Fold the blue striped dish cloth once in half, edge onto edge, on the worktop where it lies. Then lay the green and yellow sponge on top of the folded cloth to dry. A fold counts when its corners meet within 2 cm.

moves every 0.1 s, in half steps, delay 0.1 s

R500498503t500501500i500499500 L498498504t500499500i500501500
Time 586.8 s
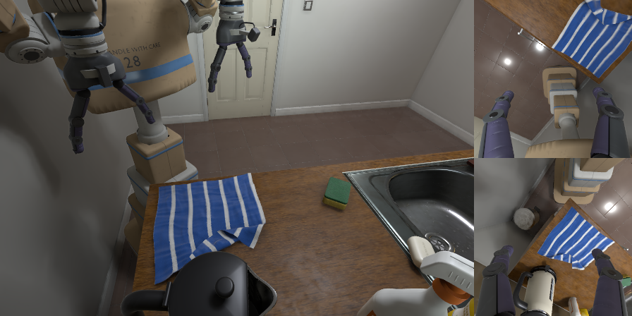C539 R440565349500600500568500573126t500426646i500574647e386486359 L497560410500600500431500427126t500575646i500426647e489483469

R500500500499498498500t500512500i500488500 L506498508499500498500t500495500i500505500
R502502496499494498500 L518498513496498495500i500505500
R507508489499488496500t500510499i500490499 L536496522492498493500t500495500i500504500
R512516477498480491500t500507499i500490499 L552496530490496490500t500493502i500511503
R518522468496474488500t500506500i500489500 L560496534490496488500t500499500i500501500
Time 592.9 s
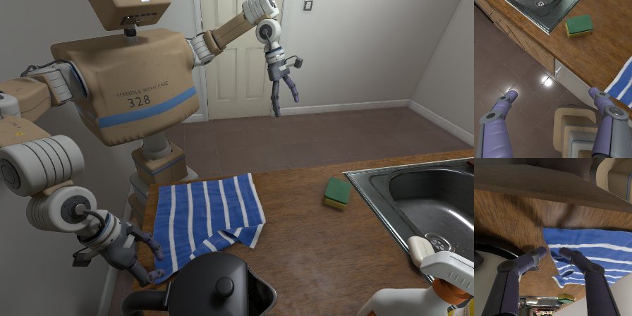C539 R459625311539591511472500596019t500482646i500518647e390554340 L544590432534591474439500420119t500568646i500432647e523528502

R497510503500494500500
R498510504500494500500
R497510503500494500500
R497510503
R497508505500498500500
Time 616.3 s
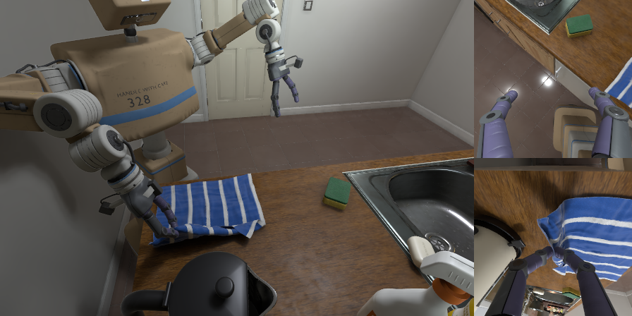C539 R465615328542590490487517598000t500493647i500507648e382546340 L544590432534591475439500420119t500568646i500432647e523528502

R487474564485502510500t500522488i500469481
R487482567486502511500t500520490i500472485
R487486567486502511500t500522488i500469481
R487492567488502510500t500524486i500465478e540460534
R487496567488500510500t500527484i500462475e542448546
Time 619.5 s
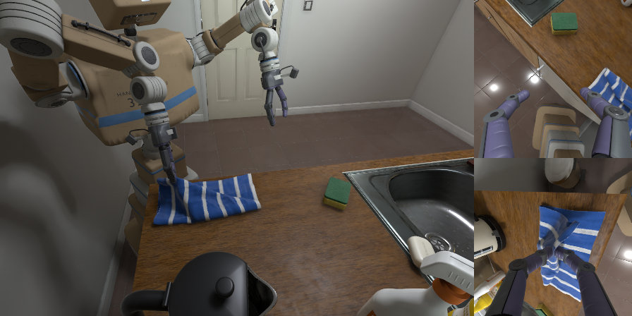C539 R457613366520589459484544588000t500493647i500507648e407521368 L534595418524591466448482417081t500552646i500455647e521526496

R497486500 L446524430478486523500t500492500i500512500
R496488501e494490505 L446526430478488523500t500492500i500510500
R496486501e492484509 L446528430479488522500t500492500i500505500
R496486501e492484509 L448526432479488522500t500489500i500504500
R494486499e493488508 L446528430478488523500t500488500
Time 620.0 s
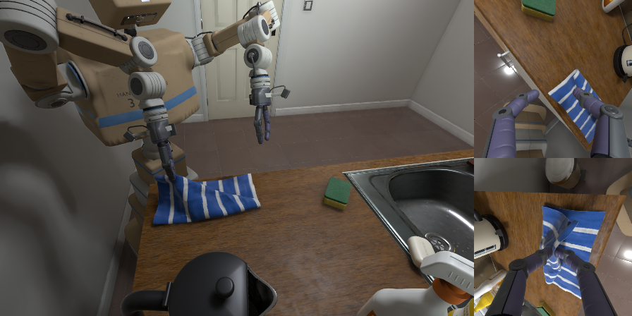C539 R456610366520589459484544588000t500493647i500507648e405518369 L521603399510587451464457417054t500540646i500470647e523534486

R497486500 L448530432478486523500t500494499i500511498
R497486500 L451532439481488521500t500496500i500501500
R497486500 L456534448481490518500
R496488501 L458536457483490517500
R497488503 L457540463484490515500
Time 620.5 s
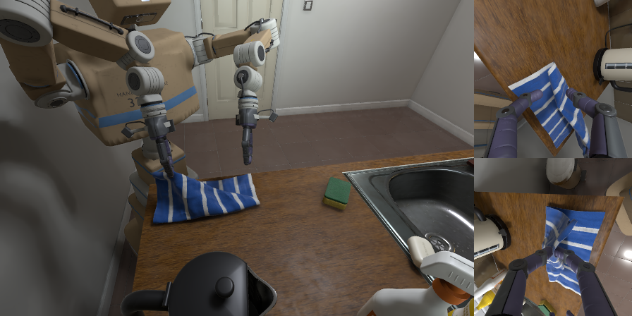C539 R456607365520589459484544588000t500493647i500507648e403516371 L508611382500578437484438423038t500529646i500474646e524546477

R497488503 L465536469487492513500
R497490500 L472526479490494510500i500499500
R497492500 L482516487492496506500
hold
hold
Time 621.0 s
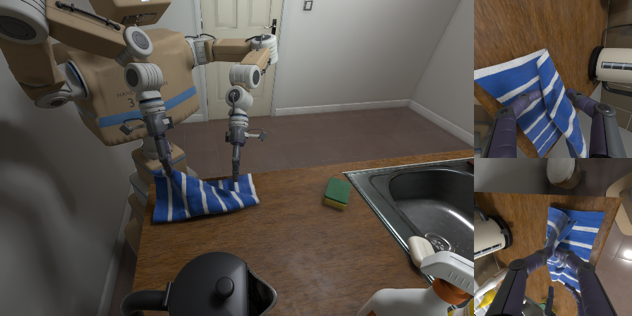C539 R456605365520589459484544588000t500493647i500507648e402515371 L500620374496571430496430429040t500529646i500472647e524556472

hold
hold
L494506499
L489516496500498500500
L484524493500496500500
L483526488
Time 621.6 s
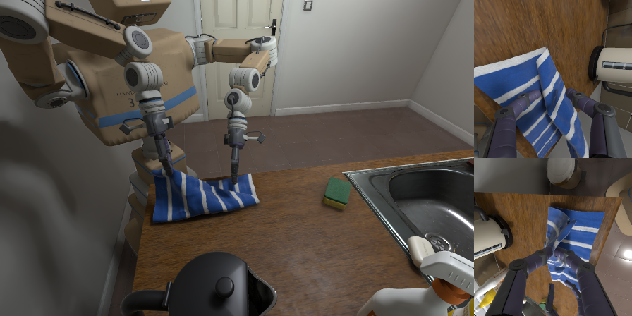C539 R456604365520589459484544588000t500493647i500507648e402515371 L499622373497571429496429429040t500529646i500472647e524558471

R497496503 L485522481500498500500
L491512476
L495506471500498500500
R498498501 L496500470
L499498473
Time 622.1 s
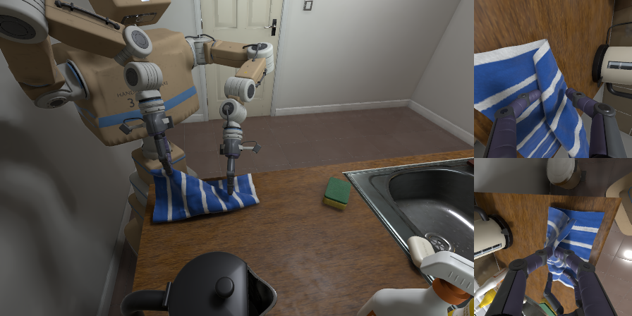C539 R456604365520589459484544588000t500493647i500507648e401514371 L496627368498571430498430429040t500529646i500472647e520562466

L498496478t500494500i500505500
L498496488
Lt500494500i500505500
L498498504t500494500i500505500
L498498507t500494500i500505500
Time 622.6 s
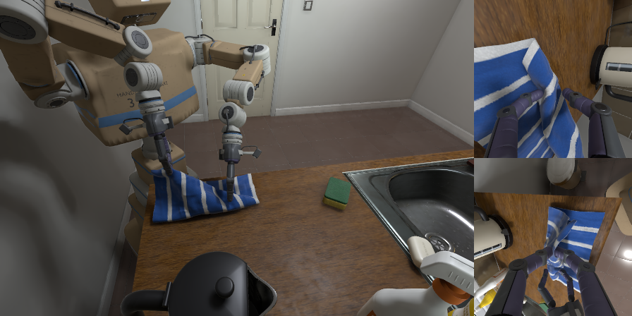C539 R456604365520589459484544588000t500493647i500507648e401515371 L496627363498571430498430429030t500523646i500476647e517562462

L499498508t500494500i500505500
L499498508t500494500i500505500
Lt500494500i500505500
L499498506t500494500i500505500
L499500506t500494500i500505500
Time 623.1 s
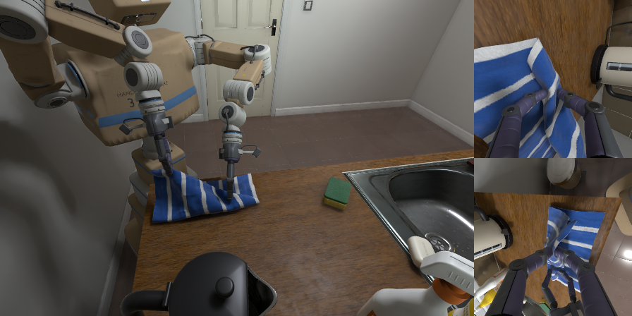C539 R456604365520589459484544588000t500493647i500507648e401515371 L496627364498571429498429429012t500512646i500484647e518562463

L499502508t500494500i500505500
L499502508t500494500i500505500
L498502507t500494500i500505500
L498502507t500495500i500506500
L498502507t500495499i500507499
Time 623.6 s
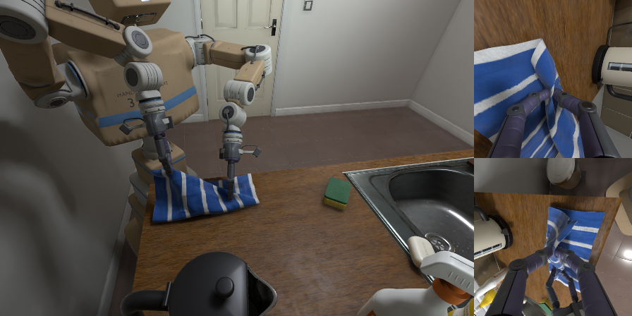C539 R456604365520589459484544588000t500493647i500507648e401515371 L496629365498571429498429429000t500505647i500489648e519563464

Li500506499
L498500504t500486493i500518491
Lt500477486i500532481
R498496501 L500496503t500470480i500541471
R500492497 L501488502i500541472
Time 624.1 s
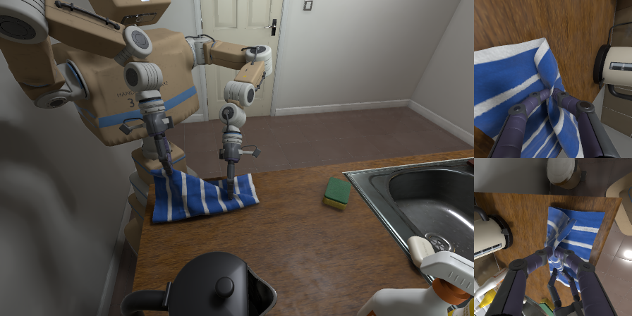C539 R456604365520589459484544588000t500493647i500507648e401515371 L496629366498571429498429429000t500504648i500489648e519563464

R501488492 L503478500
R501486489 L507470499
R503486487 L509466498
R503484485 L510464497
R505482483 L512464496500498500500
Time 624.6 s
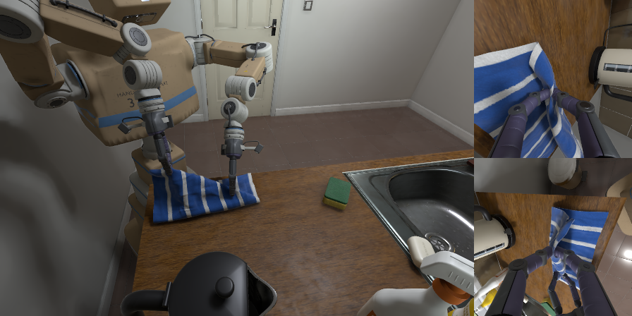C539 R457602362520589459483544588000t500493647i500507648e400514370 L498623365498571429498429429000t500504647i500489648e519559465

R505482483 L515462490506494501500
R503482485 L517462489510492500500
R503482485 L519462485513490500500
R502484486 L517464486513488500500
R503486487 L514468489510490500500
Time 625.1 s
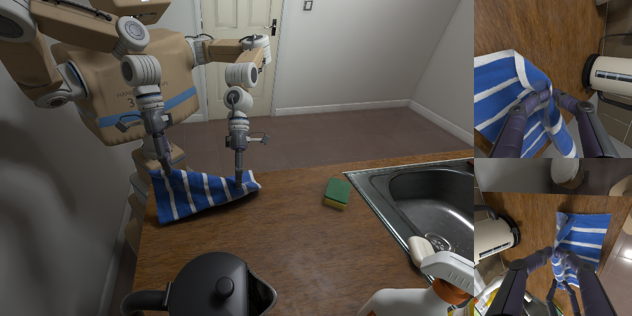C539 R458598358520589460483544588000t500493647i500507648e398513369 L503614362502576435503435424000t500504647i500489648e513552460

R502488490 L509476492507494499500
R502490496 L506488498504496499500
R500494500
hold
hold
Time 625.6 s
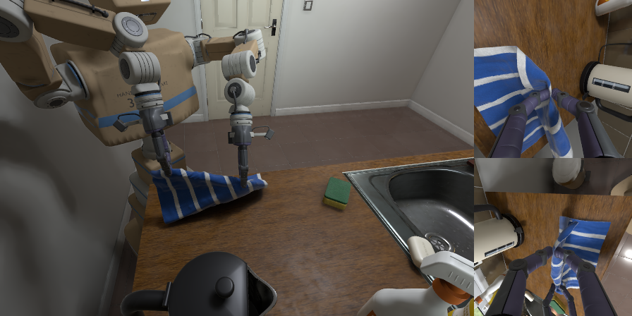C539 R459596355520589459484544588000t500493647i500507648e397513369 L505611361505579439507438422000t500504647i500489648e510550458

hold
hold
hold
R501498504
hold
hold
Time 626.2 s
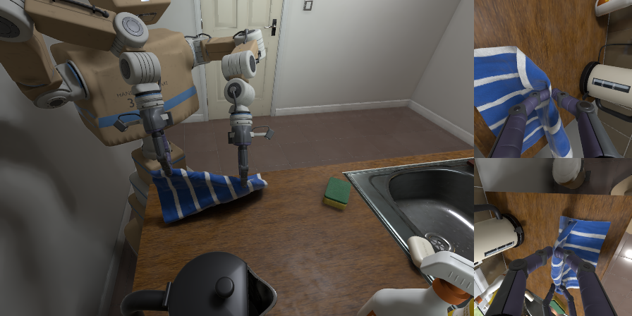C539 R459596356520589459484544588000t500493647i500507648e397513369 L505611361505579438506438422000t500504647i500489648e510550458

hold
L497496503
hold
hold
hold
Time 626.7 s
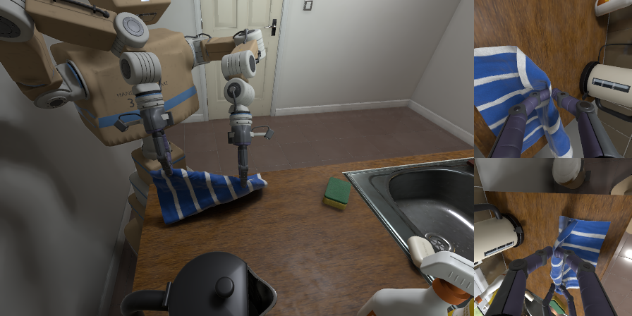C539 R459596356520589459484544588000t500493647i500507648e397513369 L505611360505579438506438422000t500504647i500489648e510550457

hold
hold
hold
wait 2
R501498502 L501504494497498500500
R507500499 L503510485494496499500
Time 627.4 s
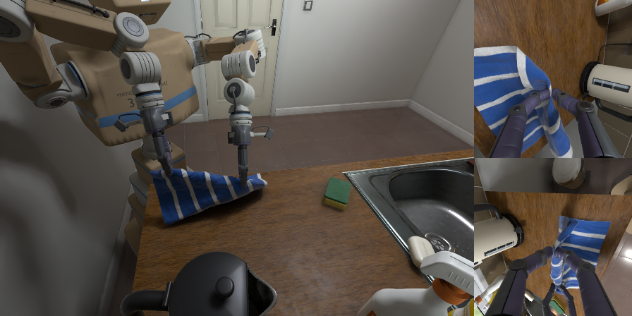C539 R459596356520589459484544588000t500493647i500507648e397513369 L505611360505579438506438422000t500504647i500489648e510550457

R512502498 L506514475492494499500
R512502498 L506516472490492498500
R509502498 L506518469489492499500
R509502498 L506518469489492499500
R510502500 L503516475492492499500
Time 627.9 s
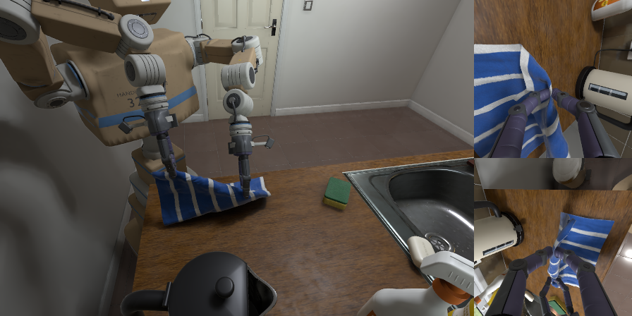C539 R462597355520589459484544588000t500493647i500507648e400515369 L507616353510574433511432427000t500504647i500489648e507556453

R510502500 L503510482493494498500i500540473
L501504492494496499500t500482488i500530482
L502500499t500503496i500506494
Lt500519499i500489499
Lt500520500i500484500
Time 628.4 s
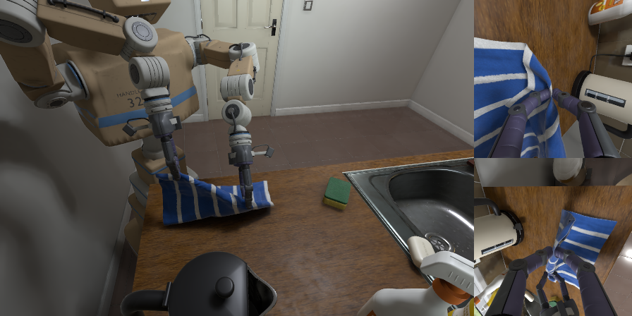C539 R464598354520589459484544588000t500493647i500507648e401515369 L508618348513571430513429431000t500507645i500491646e505559452

Lt500517501
Lt500506500i500492500
Li500498500
Lt500499500
hold
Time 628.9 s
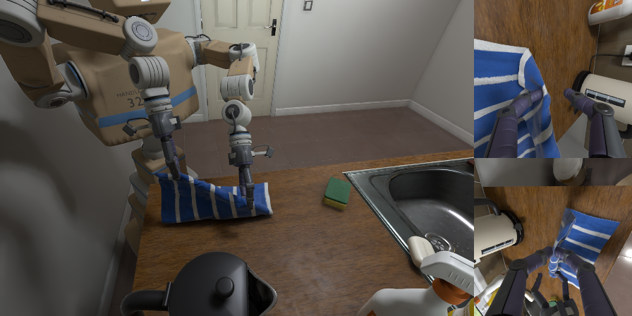C539 R464598354520589459484544588000t500493647i500507648e401515369 L508618348513571430513429431033t500525646i500476646e505559452

hold
hold
L497496505
L496496514
L492494525
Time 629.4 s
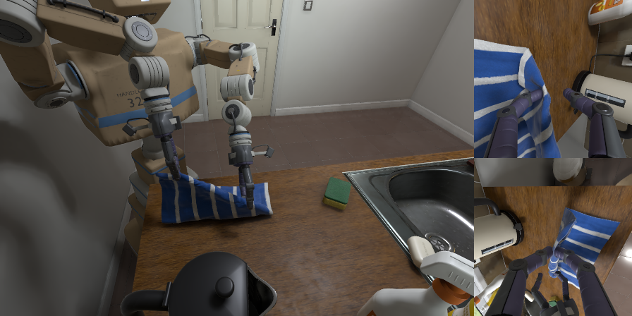C539 R464598354520589459484544588000t500493647i500507648e401515369 L508618349513571430513429431032t500525646i500476647e506558452

L486490540
L480488549
L479488553
L477492554
L476498553
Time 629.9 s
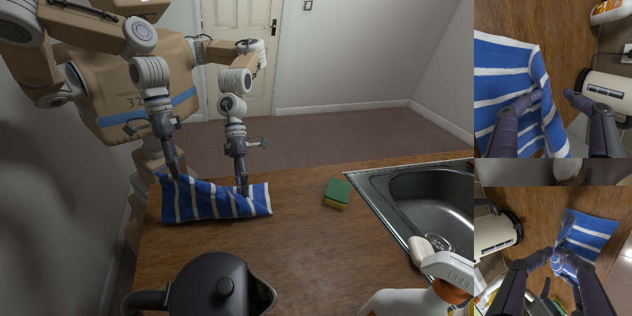C539 R464598354520589459484544588000t500493647i500507648e401515369 L504616360513570430513429431032t500525646i500476647e514556460

L475504551
L472512548
L471518544
L476516534
L482512525
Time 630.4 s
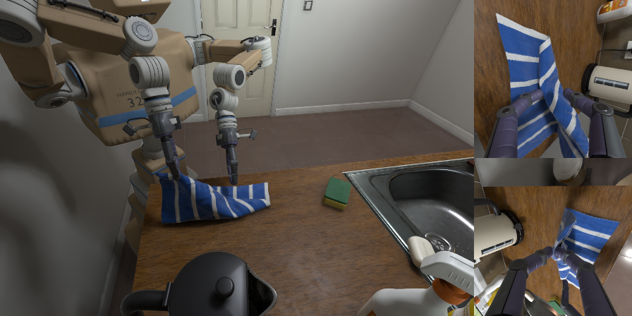C539 R464598354520589459484544588000t500493647i500507648e401516369 L497619372513570430513429431032t500525646i500476647e518557465

L490504513
hold
hold
hold
R499490506
R500480510
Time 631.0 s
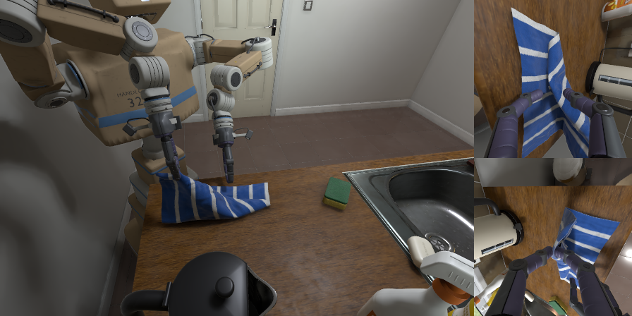C539 R464598354520589459484544588000t500493647i500507648e401515370 L496621374513571430513429431032t500525646i500476647e519557465

R502472512
R503470513 L498498504
R503468513e501488520
R503470513e501488520
R504472512 L498496501
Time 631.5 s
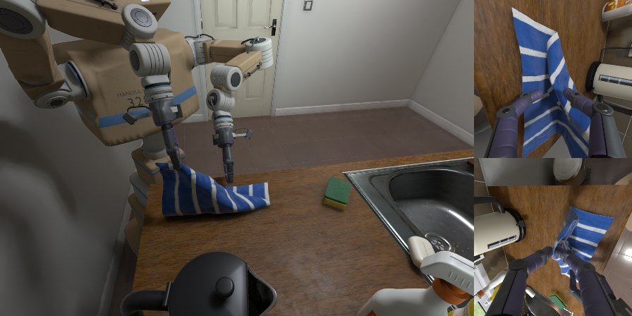C539 R465591357520589459483544588000t500493647i500507648e400512374 L496621374513571430513429431032t500525646i500476647e519557465

R503476510
hold
R498494504
hold
hold
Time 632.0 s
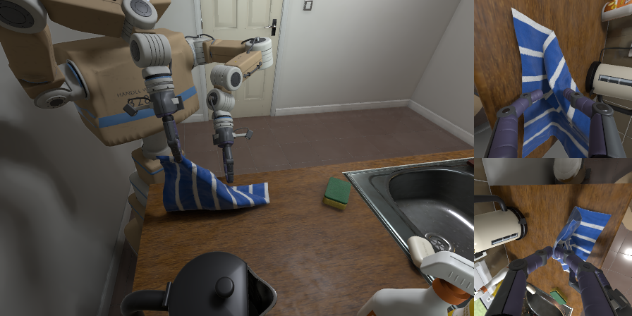C539 R465588358520589459484544588000t500493647i500507648e400511375 L496621374513571430513429431032t500525646i500476647e519557465

hold
hold
R497498500
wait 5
L496498501498496501500t500495500i500505500
L492500499498492504500
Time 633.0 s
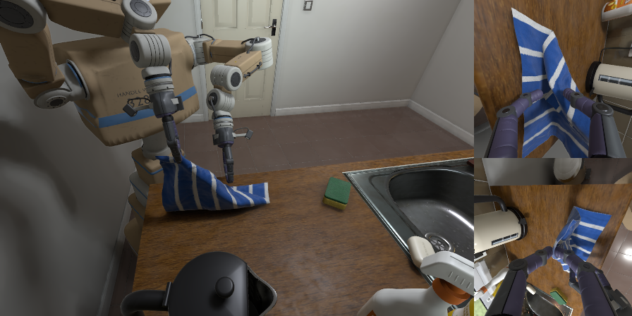C539 R465588358520589459484544588000t500493647i500507648e400511375 L496621374513570430513429431032t500524646i500476647e519557465

L483502498496486511500t500495500i500505500
L479504496494478515500t500494498i500510497e485506481
L473504496494472518500t500499500i500501500
L472504494494468518500
L472506494492468519500
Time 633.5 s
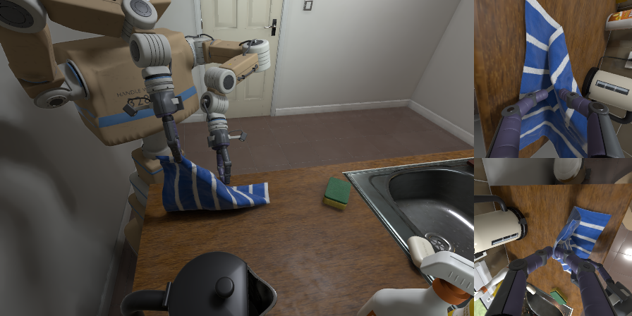C539 R465588358520589459484544588000t500493647i500507648e400511375 L491622373517569430534429438017t500518645i500484646e514559459

R498496501 L472506494492468519500
L472506494492470519500
L471506495492470519500
L473506496492468519500
L472506494492468519500
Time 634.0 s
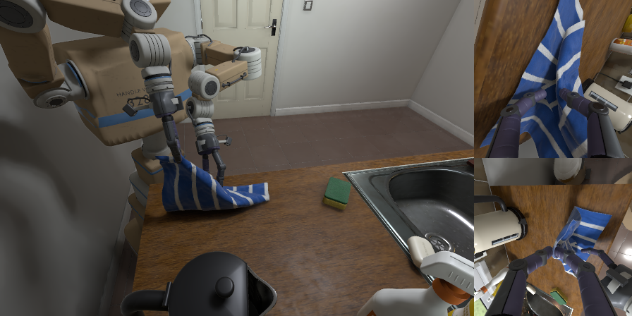C539 R465588358520589459484544588000t500493647i500507648e400511375 L484624371525568431561434456021t500519646i500481647e506563452

L472506494492468519500
L472506494492468519500
L479504494492470519500e467504478
L487504493494474515500e468500482
L494504487494480512500
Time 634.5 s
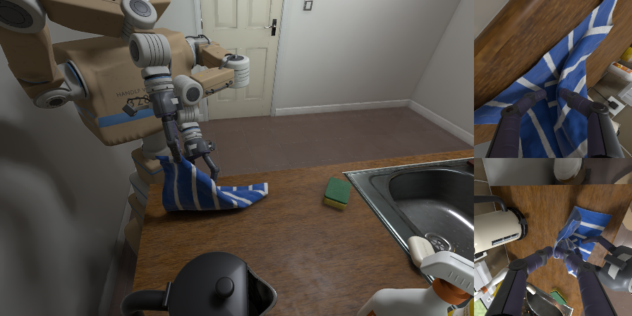C539 R465588358520589459484544588000t500493647i500507648e400511375 L479626368532569435581444480021t500519646i500481647e496566445

L501506482496486508500
L508506478497490505500
L514504479497492505500
L514502479498494504500
L513500482
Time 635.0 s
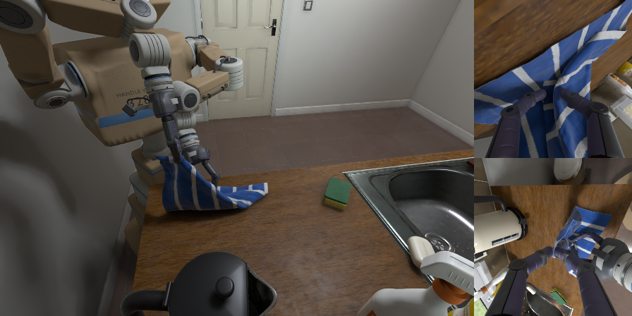C539 R465588358520589459484544588000t500493647i500507648e400511375 L480629363534569437586450491021t500519646i500481647e493568444

L512500483
L512498486
hold
hold
L500496503498500501500
